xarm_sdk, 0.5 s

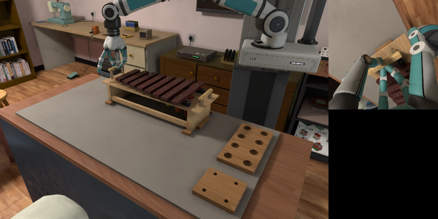R 325 -673 174, 0 0 -100, 24 97 0, 10, tips 0 -15 146, 90 -29 145, 7 10 146, -7 10 146, -89 -29 145. Base. Camera 1286 -54 571, -81 -31 -50, -36 93 0
arm.set_servo_cartesian([324.8, -672.9, 173.9, 180.0, 0.0, 166.3])
arm.set_gripper_position(52)
arm.move_thumb(0.0, -14.9, 145.9)
arm.move_index(89.5, -29.0, 145.4)
arm.move_middle(6.8, 9.8, 145.5)
arm.move_ring(-6.6, 9.8, 145.7)
arm.move_little(-89.1, -28.6, 144.7)
base.move(0.0, 0.0, 0.0)

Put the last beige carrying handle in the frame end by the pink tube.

arm.set_servo_cartesian([324.6, -672.6, 166.3, 180.0, 0.0, 166.3])
arm.set_gripper_position(53)
arm.move_thumb(0.0, 13.1, 124.9)
arm.move_index(89.5, -28.9, 145.4)
arm.move_middle(2.8, -13.4, 131.4)
arm.move_ring(-2.5, -12.4, 131.6)
arm.move_little(-89.2, -28.5, 144.7)
base.move(-0.1, -0.1, 0.0)
